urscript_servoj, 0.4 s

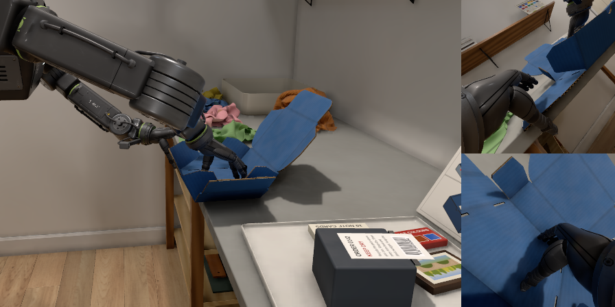R joints 68 26 -102 103 24 -70 90, 500 -25 12, 4 0 -100, 99 10 4, 81, tips 9 -12 102, 18 86 105, 3 90 104, -11 90 102, -23 88 86. L joints 4 60 -50 107 -97 -22 145, 460 201 14, 61 -35 -71, -62 34 -71, 81, tips 13 10 103, 18 -89 104, 3 -90 105, -10 -90 102, -23 -86 87. Torso joints 726. Base. Camera 234 -1029 390, 26 92 -28, 96 -27 3
servoj([1.1874, 0.4548, -1.7734, 1.7974, 0.4214, -1.2234, 1.5640]) # right
rq_move(0) # right
set_thumb([0.009, -0.012, 0.102]) # right
set_index([0.018, 0.086, 0.105]) # right
set_middle([0.003, 0.090, 0.104]) # right
set_ring([-0.011, 0.090, 0.102]) # right
set_little([-0.023, 0.088, 0.086]) # right
servoj([0.0765, 1.0542, -0.8693, 1.8755, -1.6970, -0.3904, 2.5327]) # left
rq_move(0) # left
set_thumb([0.013, 0.010, 0.103]) # left
set_index([0.018, -0.089, 0.104]) # left
set_middle([0.003, -0.090, 0.105]) # left
set_ring([-0.010, -0.090, 0.102]) # left
set_little([-0.023, -0.086, 0.087]) # left
set_torso([0.726])
set_base([0.000, 0.000, 0.0000])

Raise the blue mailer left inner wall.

servoj([1.1731, 0.4524, -1.7811, 1.7809, 0.4089, -1.2064, 1.5693]) # right
set_thumb([0.013, -0.008, 0.104]) # right
set_index([0.018, 0.088, 0.105]) # right
set_middle([0.003, 0.089, 0.105]) # right
servoj([0.0632, 1.1100, -0.8052, 1.9679, -1.5151, -0.3471, 2.3908]) # left
set_thumb([0.012, 0.010, 0.103]) # left
set_index([0.018, -0.090, 0.104]) # left
set_middle([0.003, -0.089, 0.105]) # left
set_little([-0.023, -0.088, 0.086]) # left
set_base([0.000, 0.000, -0.0001])
